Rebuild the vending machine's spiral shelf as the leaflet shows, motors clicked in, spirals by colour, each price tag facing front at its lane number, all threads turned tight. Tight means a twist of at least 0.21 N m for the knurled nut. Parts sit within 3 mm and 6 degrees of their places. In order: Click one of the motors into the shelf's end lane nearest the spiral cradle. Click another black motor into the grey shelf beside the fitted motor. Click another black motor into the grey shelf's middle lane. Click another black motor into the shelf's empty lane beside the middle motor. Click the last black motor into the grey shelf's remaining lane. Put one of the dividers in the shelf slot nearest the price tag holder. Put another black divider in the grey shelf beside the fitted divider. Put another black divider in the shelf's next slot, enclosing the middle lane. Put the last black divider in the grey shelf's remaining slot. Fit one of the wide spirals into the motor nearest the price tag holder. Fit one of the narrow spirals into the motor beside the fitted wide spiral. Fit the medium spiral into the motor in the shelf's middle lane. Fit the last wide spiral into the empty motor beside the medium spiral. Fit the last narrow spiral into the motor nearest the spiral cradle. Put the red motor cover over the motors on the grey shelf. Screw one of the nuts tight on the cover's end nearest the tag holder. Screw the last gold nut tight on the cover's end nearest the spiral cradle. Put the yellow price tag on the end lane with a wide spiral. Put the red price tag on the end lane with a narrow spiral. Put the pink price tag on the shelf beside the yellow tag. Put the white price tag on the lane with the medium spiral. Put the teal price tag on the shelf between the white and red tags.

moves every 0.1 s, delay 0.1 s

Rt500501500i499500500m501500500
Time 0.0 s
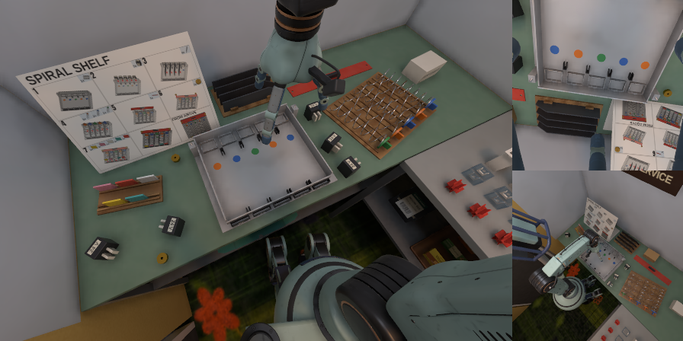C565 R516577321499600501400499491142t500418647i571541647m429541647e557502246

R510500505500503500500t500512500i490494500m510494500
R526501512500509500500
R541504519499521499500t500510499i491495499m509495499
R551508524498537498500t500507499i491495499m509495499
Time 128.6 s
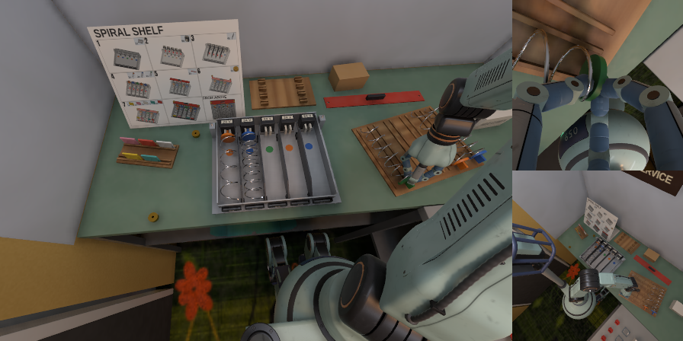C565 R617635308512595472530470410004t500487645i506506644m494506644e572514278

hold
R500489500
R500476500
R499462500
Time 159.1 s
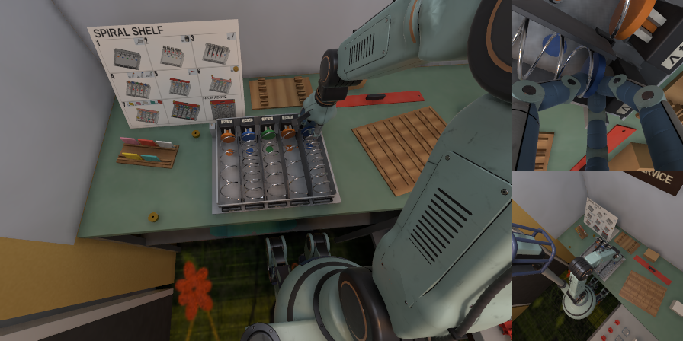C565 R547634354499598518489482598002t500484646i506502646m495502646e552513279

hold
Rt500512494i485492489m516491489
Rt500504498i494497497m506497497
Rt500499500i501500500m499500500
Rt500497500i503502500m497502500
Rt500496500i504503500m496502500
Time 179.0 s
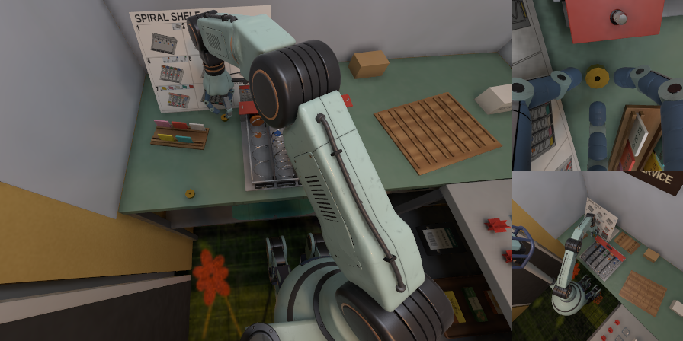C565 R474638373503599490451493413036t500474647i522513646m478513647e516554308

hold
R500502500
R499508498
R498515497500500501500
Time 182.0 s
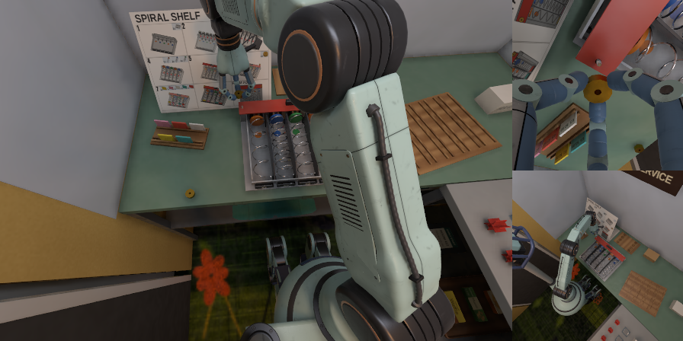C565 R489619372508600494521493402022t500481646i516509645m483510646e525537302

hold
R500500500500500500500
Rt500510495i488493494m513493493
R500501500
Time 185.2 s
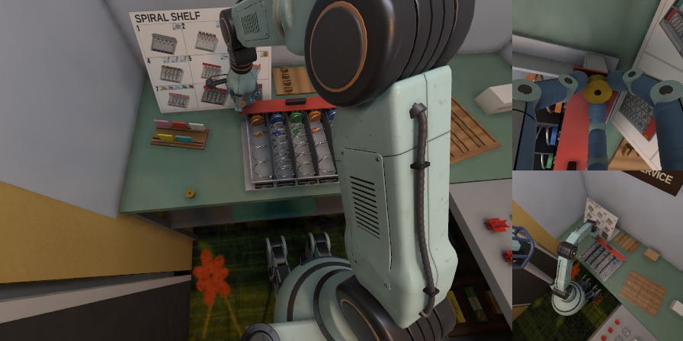C565 R490628372495600508527493596022t500481646i516509646m483509646e530530297

R498502500500557499500
R499502501501556499500
R499502501501558499500
R499502501501557500500
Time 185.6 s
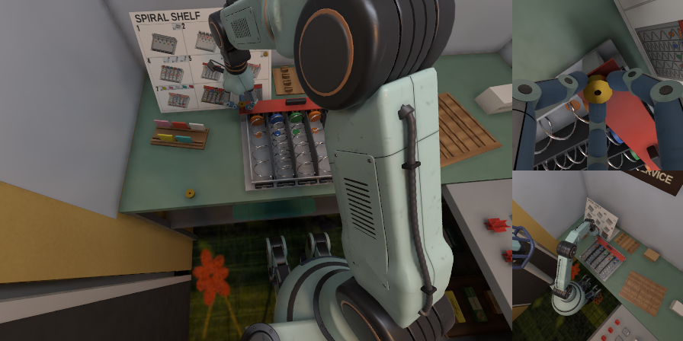C565 R490628372503600509590493542022t500481646i516509646m483509646e528531297

R499502501500557500500i486491491
R499501501500557499500
R499501501500553499500
R499502501500534499500
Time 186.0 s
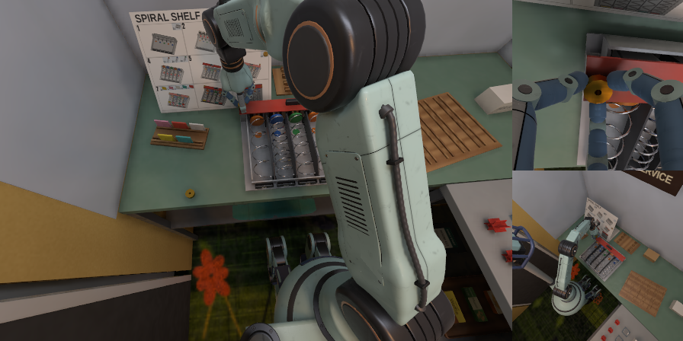C565 R490628372509600503592493461022t500481645i517509645m483510646e525534299

R500501501t500512495i483490491m516490491
R500501501500502500500t500513494i483490490
Rm517489490
R500501500500500501500t500510496i487492493m513492493
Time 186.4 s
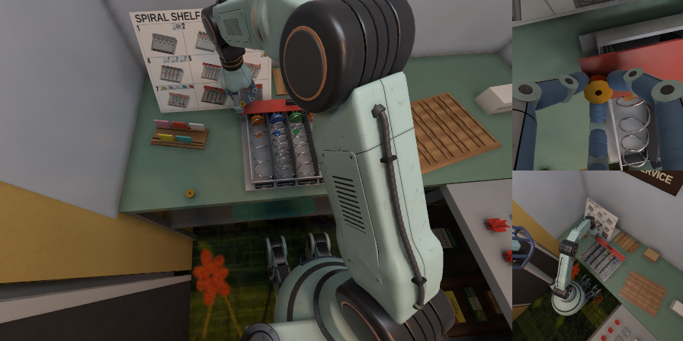C565 R490628372509600501582493442022t500482645i517509645m484510646e525536300

R501500500500503505500t500503499i495497498m505497498
R501500500499506509500t500499500i501500500m499501500
R501500500499503507500t500497500i503502500m497501500
R501500500499494503500t500496500i503502500m497501500
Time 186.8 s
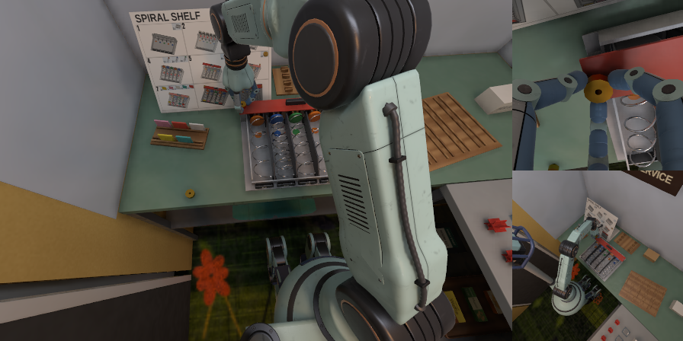C565 R490628372501600500579499438025t500480646i518510646m482511646e527534300

R500500500499474501500
R500500500500454500500m498501500
R500500500500445500500t500498500i501501500m498501500
R500500500500443500500i501501501m498501501
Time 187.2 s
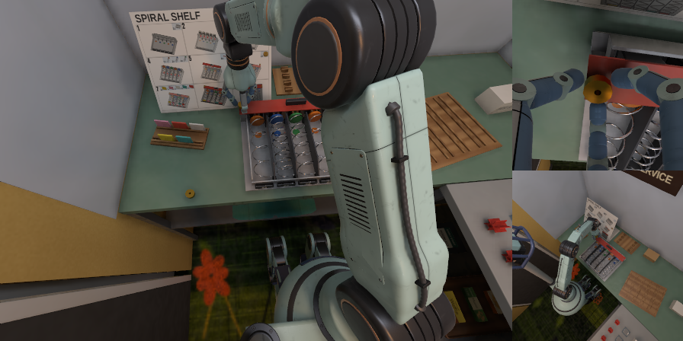C565 R490628371500600500600500492032t500476646i521511646m480512646e528534300

R500500500500443501500t500498501i502501501
R500500500499442501500
R500500500500443500500i501501500m499500500
R500500500500443500500
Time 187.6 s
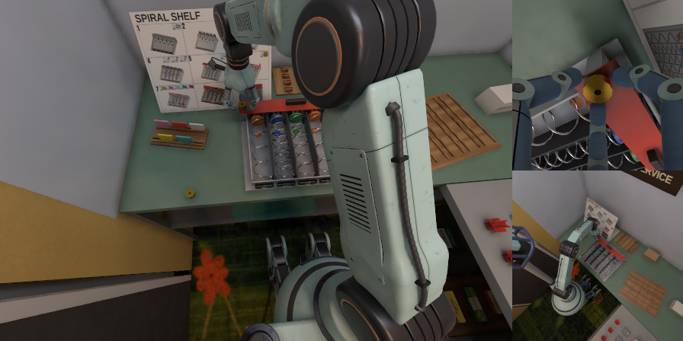C565 R490628372500600500578500562035t500474647i522512646m478513647e528534300

R500500500500442500500
R500500501499443501500
R500500500499443501500
R500500500500443500500
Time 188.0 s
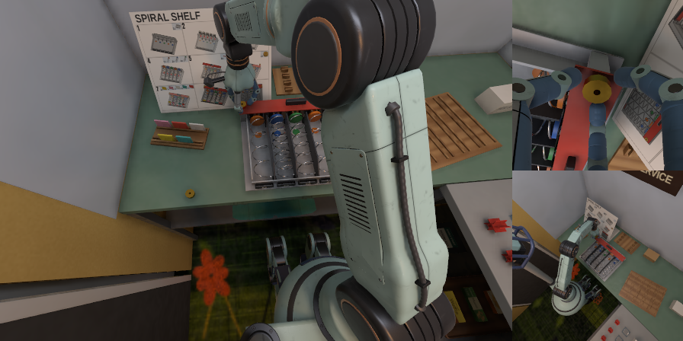C565 R490628372500600500504500600036t500474647i523513646m477513647e528534300

R500500500500443500500
R500500500500443500500
R500500500500443501500
R500500500499442501500
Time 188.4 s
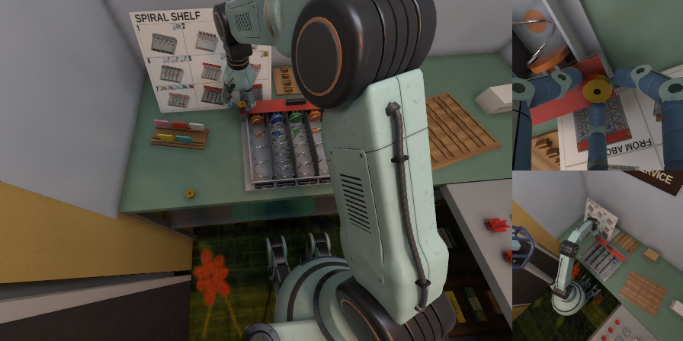C565 R490628372500600500427500569036t500474647i523513646m477513647e528534300

R500500500500442500500
R500500500500442500500
R500500500500444500500
R500500500500443500500
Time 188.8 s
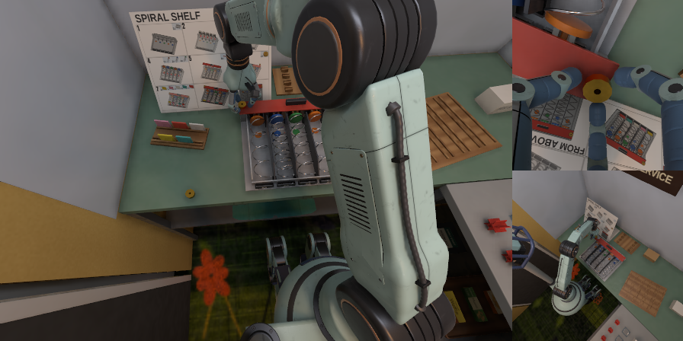C565 R490628372500600500401500489036t500474647i523513646m477513647e528534300

R500500500500443500500
R500500500500442500500
R500500500500443500500
R500500500499443501500
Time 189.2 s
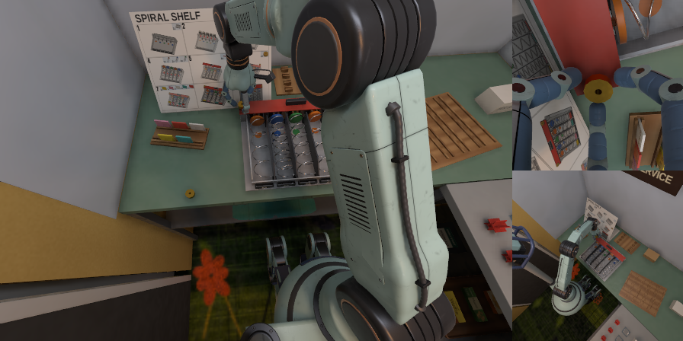C565 R490628372500600500443500418036t500474647i523513646m477513647e528534300

R500500500499443501500
R500501500500447500500t500506500i496498500m505498500
R500500500500466500500
R500500500500488500500t500505500i496498500m505497500
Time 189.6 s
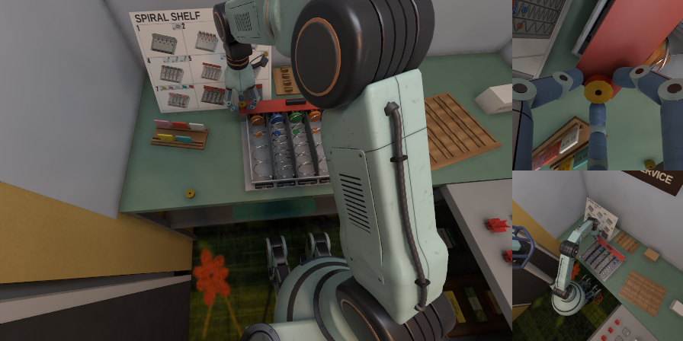C565 R490628372500600500519500402031t500477647i521512646m479512647e528534300

Ri496498500
Rt500504498i496498498m505497498
Rt500507497i493496497m508495496
hold
Rt500508497i492495497m509495496
Rt500507497
hold
Ri493496497
R500500499500503500500
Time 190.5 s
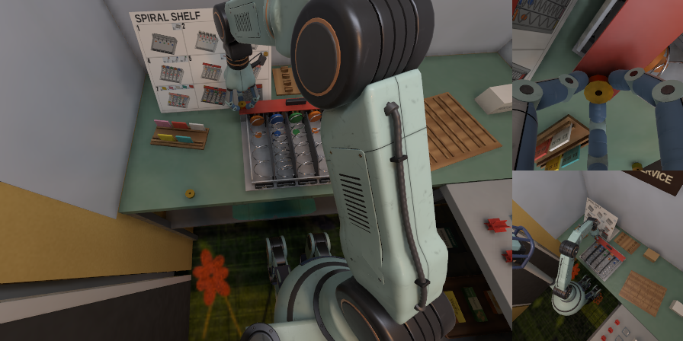C565 R490628372500600500523500403024t500481646i518510646m483510646e528534300

R500500499500523500500t500506498i494496497m508496497
R500500500500544500500m507496497
R500500500500553500500i493497497
R500500500500554499500t500507497i492497496m507494496
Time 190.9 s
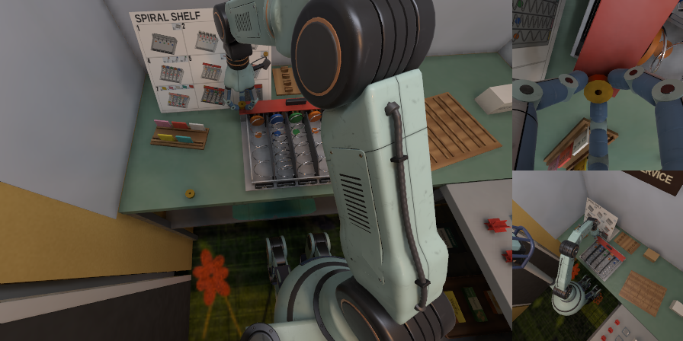C565 R490628372500600500479500402023t500481647i518509646m484511646e528534300

R500500500500555499500i491497496
R500500500500555500500
R500500499500556500500t500508497
R500500499500556499500i490497496m507493496
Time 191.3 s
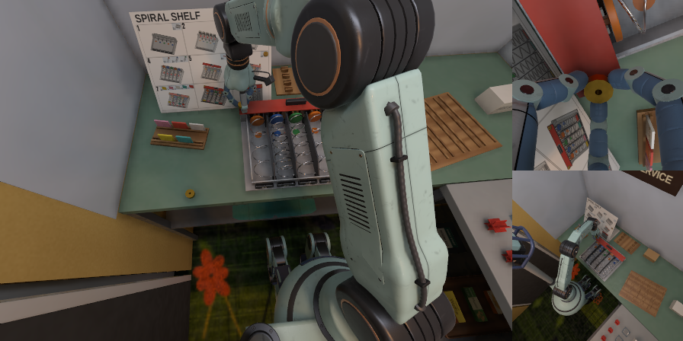C565 R490628372500600500420500440023t500481647i518509646m484511646e528534300

R499500500500555499500
R499500500500555500500
R500500500500555500500
R500500500500555499500
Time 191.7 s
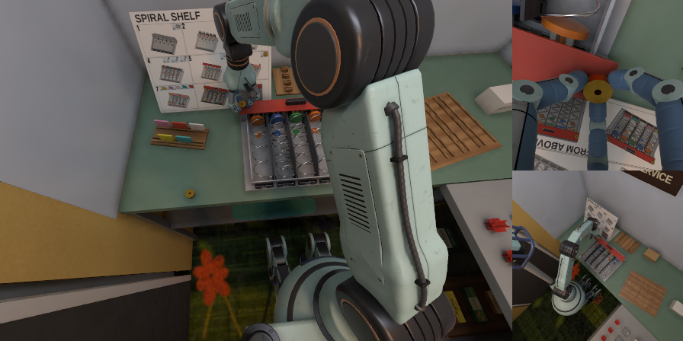C565 R490628372500600500404500528023t500481647i518510646m483510646e528534300

R499500500500556499500
R499500500501555500500i492498497m507494497
R500500500501555500500
R500500500500555500500
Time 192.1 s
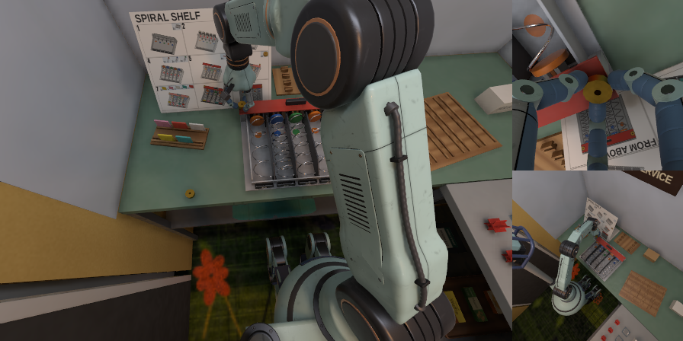C565 R490628371500600500456500590023t500481647i517510646m483510646e528534300

R499500501500555500500t500507497i493497497m507495496
R500500501500555499500i494497497
R500500501500555499500t500506497i494498498m507495497
R500500501501555500500t500507497
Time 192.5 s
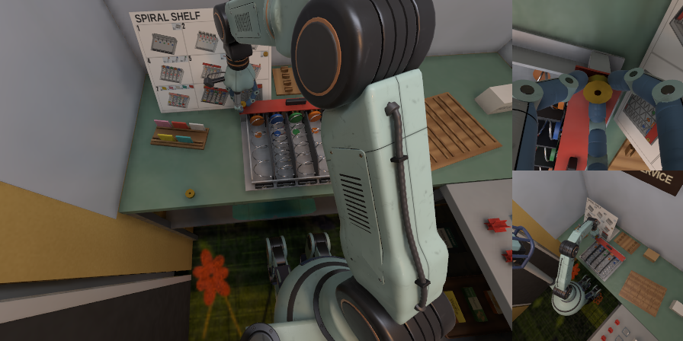C565 R490628371500600500526500596023t500481647i517510646m483510646e528534300

R500500500501555500500t500508497i493498497
R500500500500555500500i492497497m509494496
R500500501500555499500m508494496
R500500501500555499500i493497497
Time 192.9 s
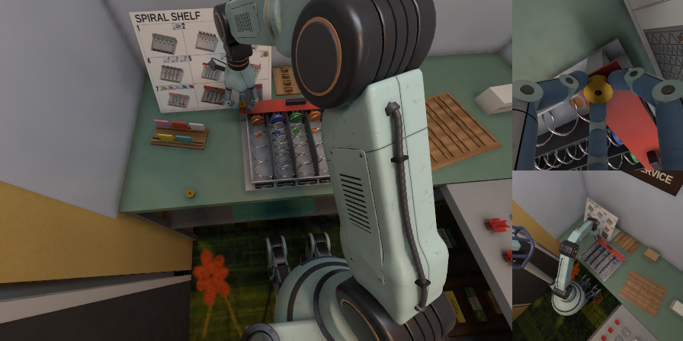C565 R490628371500600500593501537023t500481647i517510646m483510646e528534300

R500500500501555500500t500507497m507495496
R500500500501555500500i494497498m507495497
R500500500500555499500t500506498i495498498m506495497
R500500500500552499500
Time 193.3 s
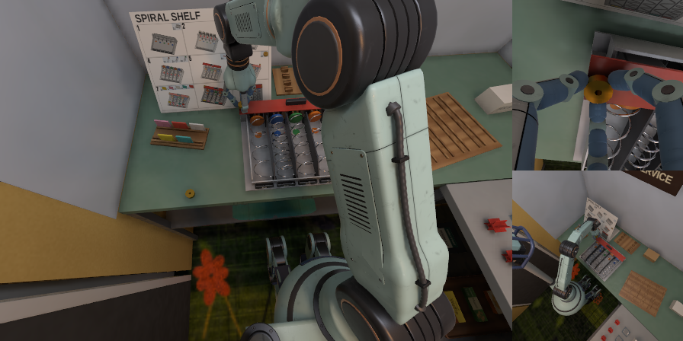C565 R490628372500600500590500456023t500481647i518510646m483510646e528534300

R500500500500533500500
Rt500505498m505495498
Rt500504498i496499498m503496498
Rt500503498
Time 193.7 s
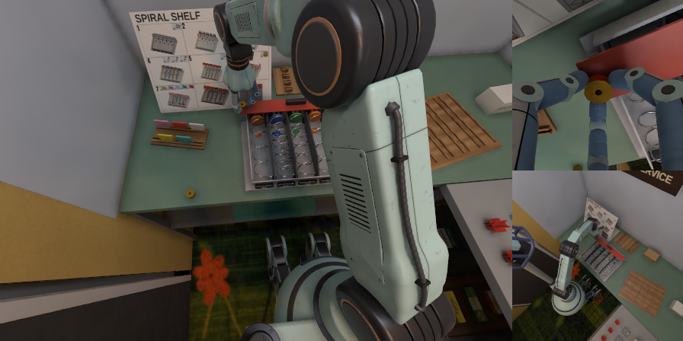C565 R490628372500600500566500425024t500481647i518510646m483510647e528534300

Rt500503499i497499499m502497499
Rt500501500i499500500m501499500
R501500500500498500500t500499500i501500500m499501500
R501500500500496500500t500497500i503501500m497502500
R500500500500492500500t500495500i504503500m496503500
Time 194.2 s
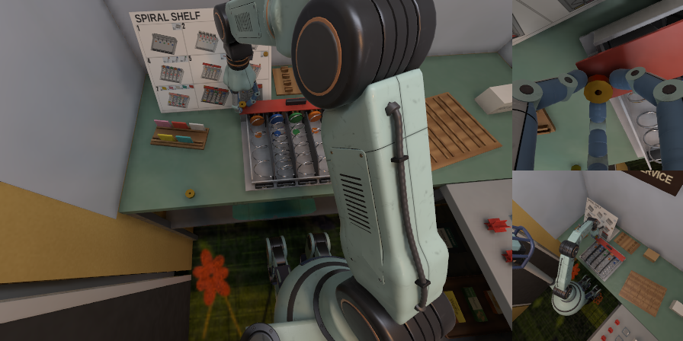C565 R490628372500600500569500427027t500479647i519511646m481511647e528534300

R500500500500473500500i503502500
R500500500500453500500t500497500i501501500m498501500
R500500500500444500500
R500500500500442500500
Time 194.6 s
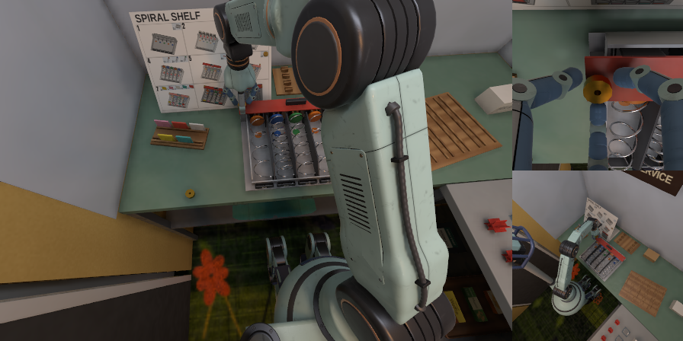C565 R490628372500600500598500479035t500475647i522513646m478513647e528534300

R500500500499442501500
R500500500499441501500
R500500500500440501500
R500500500500442500500
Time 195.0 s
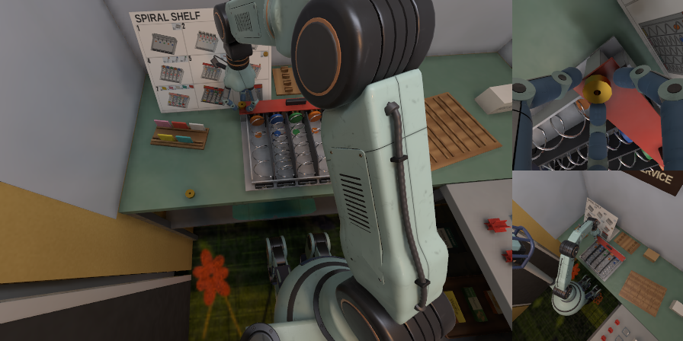C565 R490628372500600500585500553035t500475647i522513646m478513647e528534300

R500500500500442500500
R500500500500441501500
R500500500500441501500
R500500500500441500500
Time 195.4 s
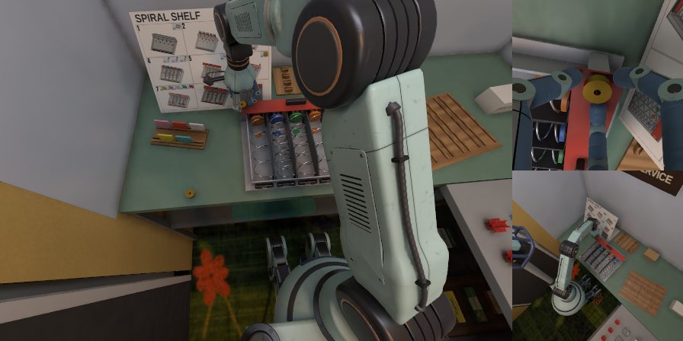C565 R490628371500600500513500599035t500475647i522513646m478513647e528534300

R500500500500442500500
R500500501499441500500
R500500501499441500500
R500500500500442500500
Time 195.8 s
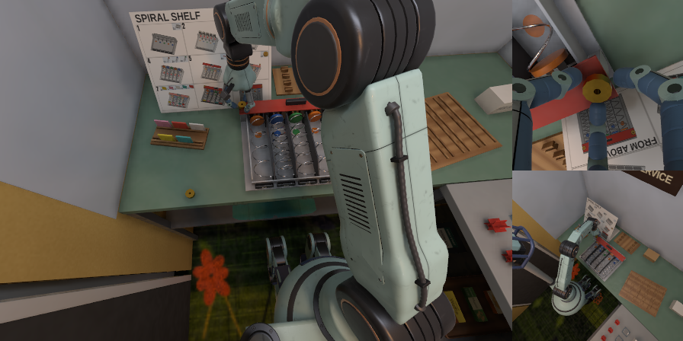C565 R490628372500600500432500573035t500475647i522513646m478513647e528534300

R500500499500441501500
R500500499500441501500
R500500500500441500500
R500500500500441500500
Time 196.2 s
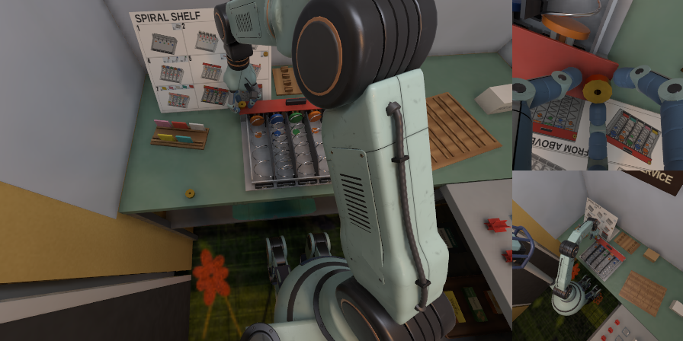C565 R490628372500600500401500483035t500475647i522513646m478513647e528534300

R500500500500441500500
R500500500500442500500
R500500500500442500500
R500500500500441500500
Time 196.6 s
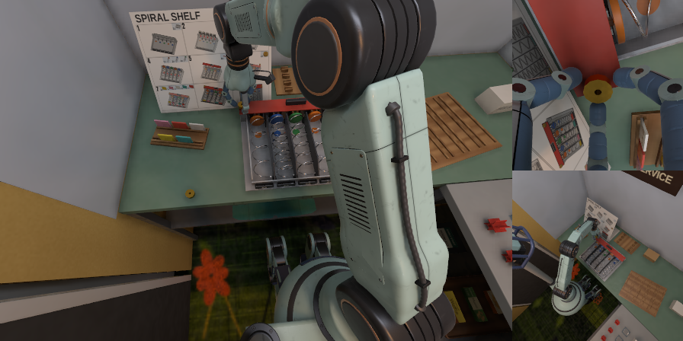C565 R490628372500600500451500413035t500475647i522513646m478513647e528534300

R500500500499442501500
R500500500499445501500t500506500i497498501m505497500
R500500500500466500500
R500500500500488500500i496498500
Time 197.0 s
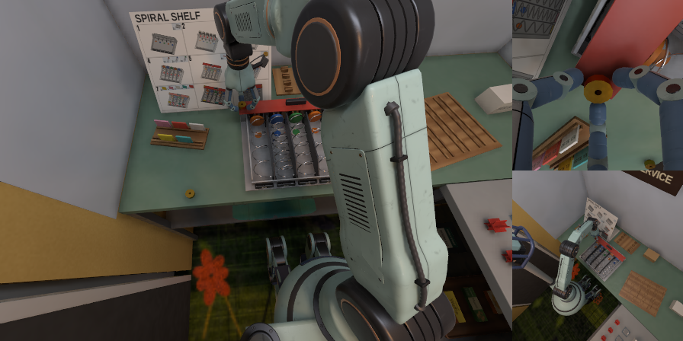C565 R490628372500600500521500402028t500479647i520512647m481511647e528534300

Rt500503499i496498499m503498499
Rt500507497i493496496m507496496
hold
Ri494496498m507496497
Ri494496498m507496497
Rt500507497i492495497m509495496
Ri493495497
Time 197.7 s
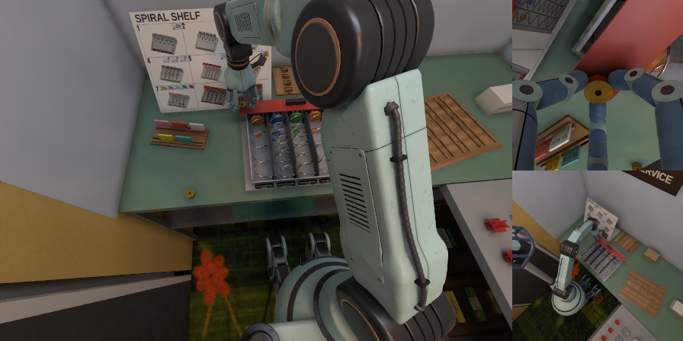C565 R490628372500600499523499403023t500481646i517510646m483510646e528534300

Ri493496497m508495497
R500500500501504500500t500506498i494496497m507496497
R500500500501523500500
R500500500500543500500
R500500500500553500500
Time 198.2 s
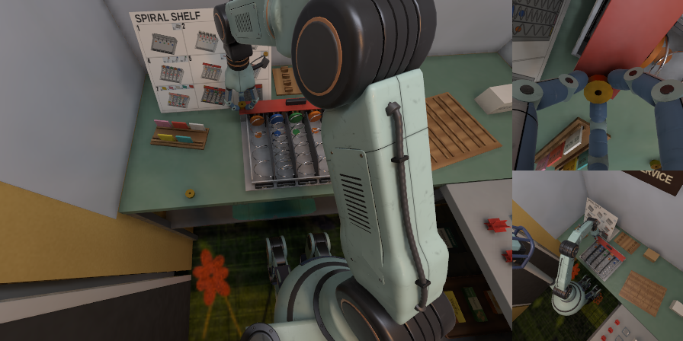C565 R490628372500600500489500401023t500481647i518509646m483511646e528534300

R500500500500554499500m506495497
R500500500500555499500
R500500500500556500500i492498497m506494497
R500500500500556500500
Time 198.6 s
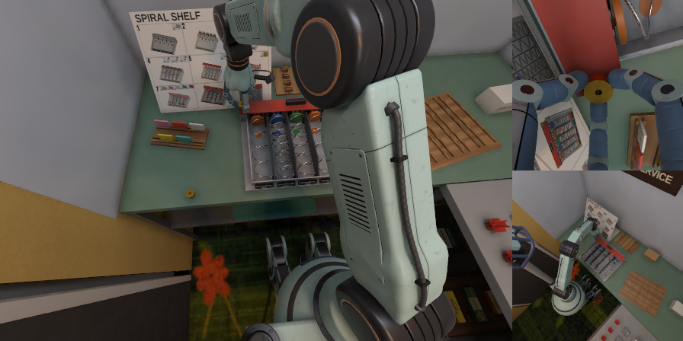C565 R490628372500600500420500441023t500481647i518509646m484511646e528534300

R500500500500555500500
R499500500500555499500i493498497
R499500500500555499500m505495497
R500500500500555500500m505495498
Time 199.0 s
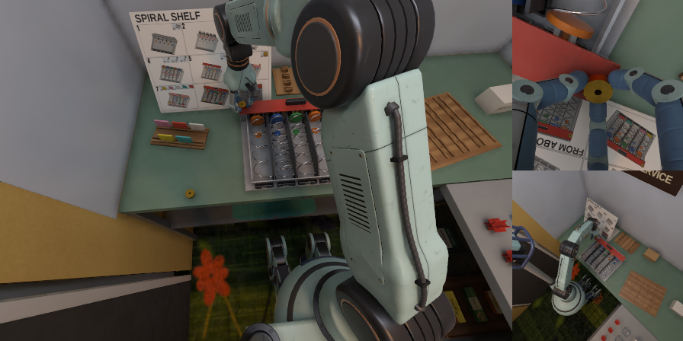C565 R490628372500600500402500519023t500481647i518510646m483510646e528534300

R500500500500555500500
R500500500500555500500
R499500500500555500500
R499500501500555499500t500505497i494499498
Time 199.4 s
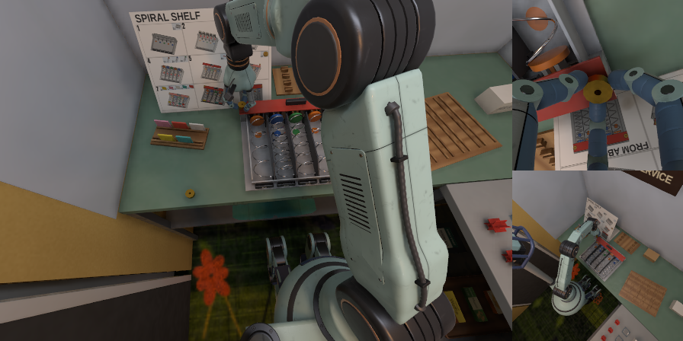C565 R490628371500600500439500579023t500481647i517510646m483510647e528534300

R500500501500555499500t500505498
R500500500501555500500i495499499m505496498
R500500500501555500500t500508497i493498498m507495497
R500500500500555500500i493497497m507495496
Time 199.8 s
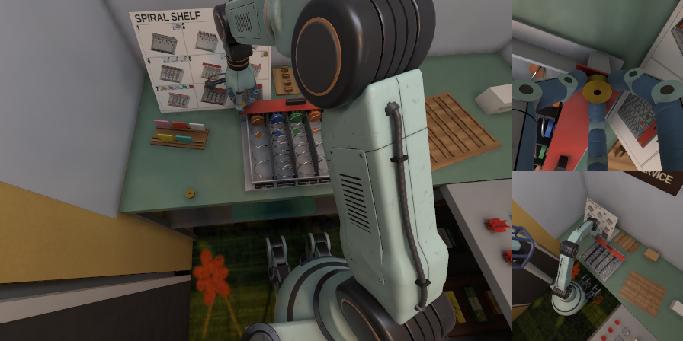C565 R490628371500600500517500599024t500480647i517510646m483510647e528534300

R500500501500555500500t500507497i494497497
R500500501500555499500t500506498i495498498m506496497
R500500500500556499500m505496498
R500500500500556500500
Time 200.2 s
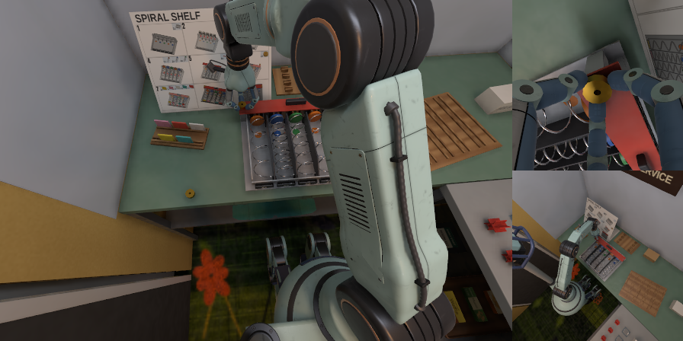C565 R490628372500600500584500555023t500480647i517510646m483510646e528534300

R500500500501555500500
R500500500500555499500t500505498i496498499
R500500500500555499500i497499499m504496498
R500500501500556499500t500504498m504497498
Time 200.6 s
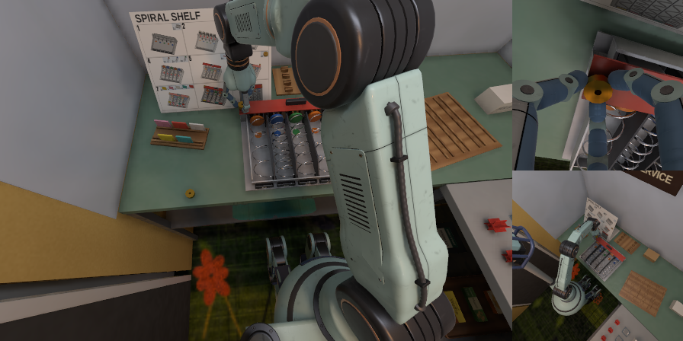C565 R490628372500600500594500465024t500481647i517510647m483510647e528534300

R500500500500552500500i498499499m503497498
R500500500500532500500
R500500500500511500500i497498499m504496498
Rt500506498i494497498m506495497
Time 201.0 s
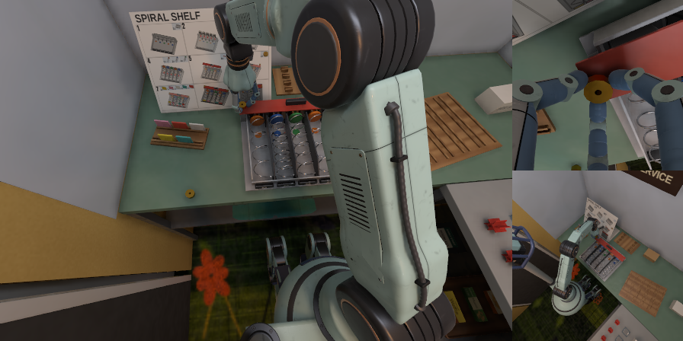C565 R490628372500600500566500425024t500481647i518510647m483510646e528534300

Ri493496497m507494497
Rt500504498i496498498m504496498
Rt500501499i499499499m501499499
R500500500500498500500t500499500i501501500m499501500
R500500500500496500500t500497500i503502500m497502500
R500500500500492500500t500495500i504503500m496502500
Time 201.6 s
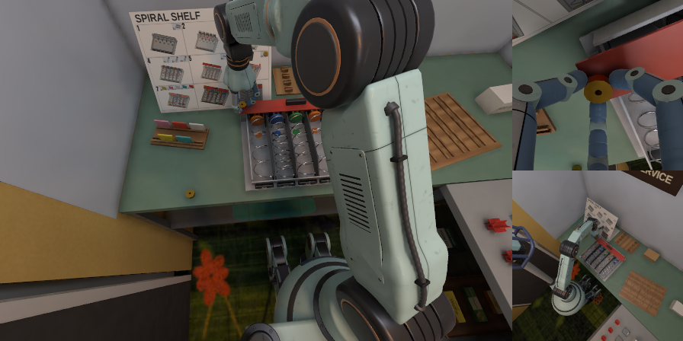C565 R490628372500600500567500426026t500480647i519511647m482511647e528534300

R500500500500473500500
R500500500500453500500t500497500i502501500
R500500500500444500500
R500500500500441501500
